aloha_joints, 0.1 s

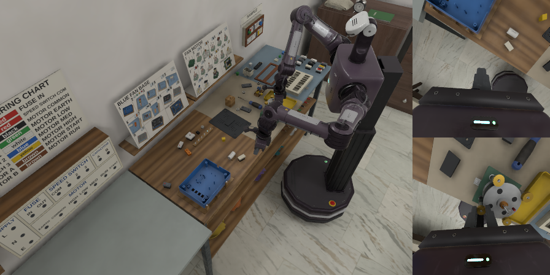R joints 129 9 -140 119 -37 17 -172, 391 -72 142, 0 0 -100, 4 -100 0, 19. L joints 121 65 -119 101 -79 3 120, 512 375 237, 20 6 -98, -7 -99 -8, 0. Torso joints 760. Base. Camera 562 1321 1440, 14 -64 -76, -99 -14 -6
[2.113, 1.128, -2.082, 1.761, -1.383, 0.049, 2.086, 0.00, 2.251, 0.155, -2.448, 2.070, -0.641, 0.290, -3.002, 0.17, 0.760, 0.000, 0.000, 0.000]

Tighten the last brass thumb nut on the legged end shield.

[2.113, 1.128, -2.082, 1.760, -1.383, 0.049, 2.085, 0.00, 2.249, 0.167, -2.446, 2.073, -0.643, 0.284, -2.973, 0.00, 0.760, 0.000, 0.000, 0.000]
